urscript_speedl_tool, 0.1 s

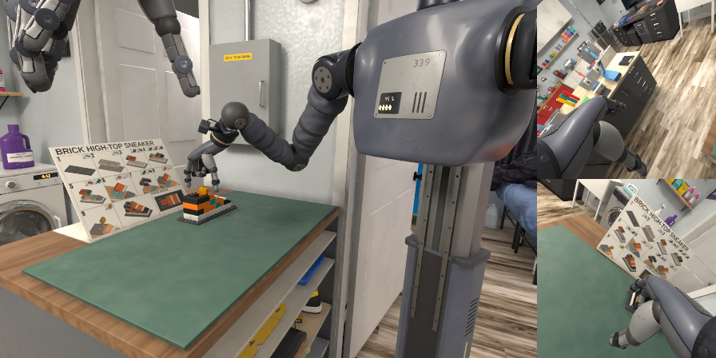R -185 200 837, 0 100 0, -88 -1 47, 56, tips 15 -2 124, 15 95 125, 6 44 74, -10 40 66, -21 39 59. L -126 -26 275, 0 100 0, 84 0 55, 96, tips 15 12 123, 21 -106 124, 4 -106 125, -13 -107 122, -28 -104 102. Base. Camera 371, 0 21 98, 100 -2 0

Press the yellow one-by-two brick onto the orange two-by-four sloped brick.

halt
